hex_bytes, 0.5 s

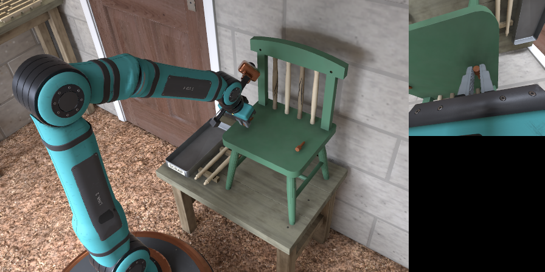R 36 944 1071, 26 91 32, -77 0 64, 13. Camera 1242, -7 68 73, 99 11 0

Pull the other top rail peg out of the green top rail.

80E800819800800800FFF
